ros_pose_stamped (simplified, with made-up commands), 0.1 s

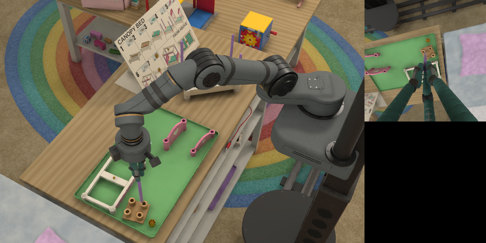R 475 458 251, 0 1 -100, -50 87 1, 10. Base. Camera -32 1059 1496, 31 -54 -78, -87 -49 -1
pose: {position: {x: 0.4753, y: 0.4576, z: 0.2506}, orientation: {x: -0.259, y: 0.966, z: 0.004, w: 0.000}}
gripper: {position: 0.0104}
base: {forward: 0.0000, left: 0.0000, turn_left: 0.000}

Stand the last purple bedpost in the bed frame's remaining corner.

pose: {position: {x: 0.4874, y: 0.4042, z: 0.2639}, orientation: {x: -0.255, y: 0.967, z: 0.004, w: -0.002}}
gripper: {position: 0.0002}
